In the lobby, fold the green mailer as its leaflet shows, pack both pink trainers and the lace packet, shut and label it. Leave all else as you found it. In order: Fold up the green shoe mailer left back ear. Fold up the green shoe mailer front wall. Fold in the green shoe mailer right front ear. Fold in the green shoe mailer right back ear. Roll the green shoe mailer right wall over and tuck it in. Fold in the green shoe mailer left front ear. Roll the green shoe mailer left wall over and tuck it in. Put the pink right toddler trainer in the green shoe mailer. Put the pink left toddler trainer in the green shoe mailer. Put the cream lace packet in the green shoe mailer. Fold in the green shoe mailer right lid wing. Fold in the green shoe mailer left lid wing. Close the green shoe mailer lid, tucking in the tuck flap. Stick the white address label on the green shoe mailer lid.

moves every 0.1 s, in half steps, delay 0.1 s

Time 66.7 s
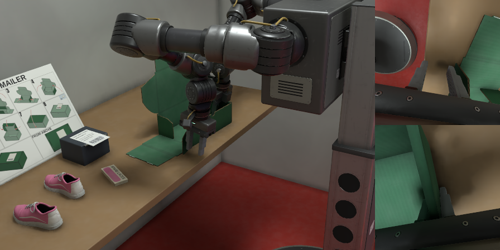C525 R521679660485598515562498578012e553577695 L499676580488599509423485562041e459573556

L461508539500500500510
R498528508 L467504547
L476502557500500500512
L495500564497500495500
L510498568493500490506
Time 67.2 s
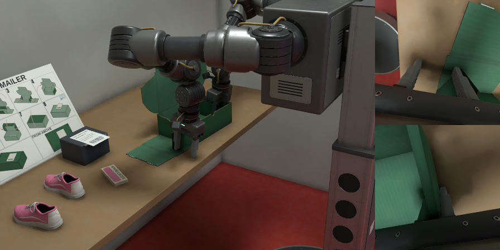C525 R521679660485598515562498578011e553577695 L491679589488599509423485562066e458578553

L520498568488500486500
L526496567487500485478
L533496562489500488500
L536498553494500492460
L538500537498502497473e525500546
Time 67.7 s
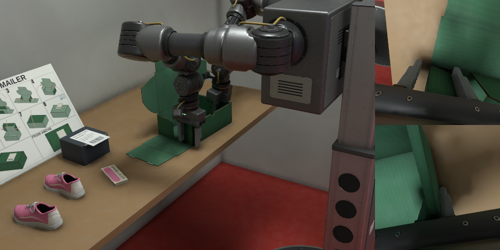C525 R521679660485598515562498578011e553577695 L496678605498600501422498562053e463577566

L535502522499502498471e521498537
L526502513
L517500510
hold
L498502501500500500523
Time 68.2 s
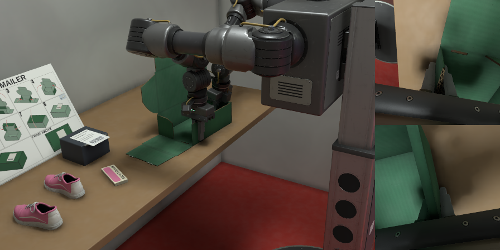C525 R521679660485598515562498578011e553577695 L504678611499600500422500563010e468577574

L482502498
L465502492500500500540
L451502478500500500535
L451504464500500500532
L456502450
